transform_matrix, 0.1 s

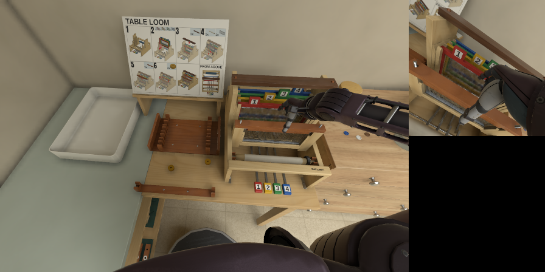R 460 -352 1014, 5 18 -98, 97 -26 0, 60, tips 12 -10 103, 13 89 104, 5 36 66, -9 34 55, -18 32 50. Base. Head -10 56. Camera 120 -16 1486, 55 -9 -83, -17 -99 0
matrix: 0.258 0.965 0.045 0.460 0.948 -0.262 0.180 -0.352 0.186 -0.003 -0.983 1.014; gripper: 0.060; thumb: 0.012 -0.010 0.103; index: 0.013 0.089 0.104; middle: 0.005 0.036 0.066; ring: -0.009 0.034 0.055; little: -0.018 0.032 0.050
base: 0.000 0.000 0.000
head: -0.172 0.975

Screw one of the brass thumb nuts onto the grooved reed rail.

thumb: 0.012 -0.011 0.104; index: 0.014 0.089 0.104; middle: 0.006 0.036 0.063; little: -0.018 0.032 0.049
